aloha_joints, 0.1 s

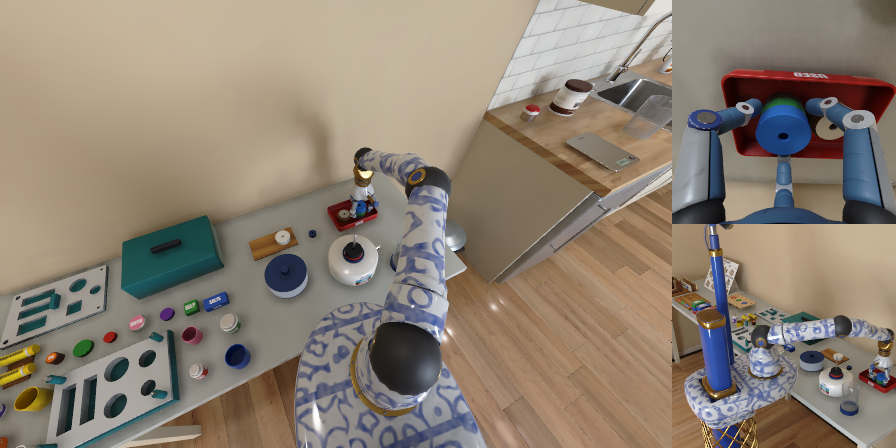R joints 37 77 47 62 -53 61 -63, 636 -156 38, 0 1 -100, 30 95 1, 57, tips 0 -36 147, 32 18 147, -32 19 147. Torso joints 573. Base. Head -17 53. Camera 11 130 830, 58 -17 -80, -29 -96 0
[0.651, 1.336, 0.814, 1.089, -0.933, 1.059, -1.093, 0.40, 0.000, -0.036, 0.147, 0.032, 0.018, 0.147, -0.032, 0.019, 0.147, 0.573, 0.000, 0.000, 0.000, -0.292, 0.920]

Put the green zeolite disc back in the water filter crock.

[0.651, 1.336, 0.814, 1.089, -0.933, 1.059, -1.093, 0.26, 0.000, -0.031, 0.147, 0.027, 0.015, 0.147, -0.029, 0.016, 0.147, 0.573, 0.000, 0.000, 0.000, -0.291, 0.920]
